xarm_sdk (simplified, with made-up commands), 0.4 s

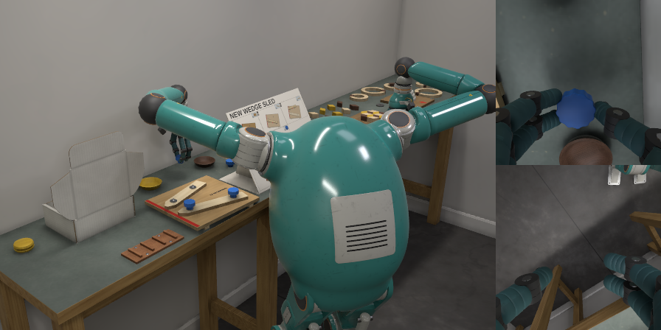R 318 -398 168, 0 0 -100, 0 100 0, 49, tips 0 -34 146, 12 32 147, -12 32 147. L 532 369 74, 0 0 -100, 94 35 0, 28, tips 0 22 145, 12 -23 146, -12 -23 146. Base. Camera -1369 654 865, 88 -25 -40, -28 -96 0
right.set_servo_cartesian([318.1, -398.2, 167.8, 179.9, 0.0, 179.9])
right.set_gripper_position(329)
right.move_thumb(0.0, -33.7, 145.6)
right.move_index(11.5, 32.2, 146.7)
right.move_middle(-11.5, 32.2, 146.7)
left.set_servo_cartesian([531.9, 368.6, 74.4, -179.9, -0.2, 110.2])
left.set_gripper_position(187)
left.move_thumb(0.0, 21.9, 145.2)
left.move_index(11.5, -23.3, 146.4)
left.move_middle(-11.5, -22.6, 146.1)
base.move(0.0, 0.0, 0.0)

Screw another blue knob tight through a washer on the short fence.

right.set_servo_cartesian([317.9, -398.0, 167.8, 180.0, 0.0, 179.9])
right.set_gripper_position(331)
right.move_thumb(0.0, -33.3, 145.7)
right.move_index(11.5, 32.5, 146.7)
right.move_middle(-11.5, 32.5, 146.7)
left.set_servo_cartesian([453.8, 372.1, 79.4, -180.0, -0.4, 154.6])
left.set_gripper_position(86)
left.move_thumb(0.0, 7.8, 140.2)
left.move_index(11.5, -10.3, 142.4)
left.move_middle(-11.5, -11.6, 143.1)
base.move(-0.2, 0.2, 0.0)
